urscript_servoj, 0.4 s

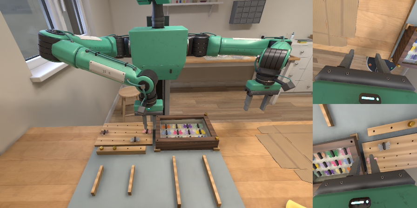R joints 104 23 -111 105 99 -72 78, 534 -44 108, 0 0 -100, 0 -100 0, 26. L joints 87 75 -82 116 -89 95 -139, 489 409 162, 0 0 -100, 0 -100 0, 60. Torso joints 584. Base. Camera 1024 -4 528, -85 -2 -53, 0 100 -3
servoj([1.8143, 0.3990, -1.9323, 1.8256, 1.7236, -1.2555, 1.3623]) # right
rq_move(195) # right
servoj([1.5249, 1.3098, -1.4373, 2.0186, -1.5465, 1.6585, -2.4280]) # left
rq_move(115) # left
set_torso([0.584])
set_base([0.000, 0.000, 0.0000])

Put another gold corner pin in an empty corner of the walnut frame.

servoj([1.8205, 0.5757, -1.9739, 1.7981, 1.7166, -1.2655, 1.1591]) # right
servoj([1.5243, 1.3103, -1.4377, 2.0180, -1.5470, 1.6579, -2.4290]) # left
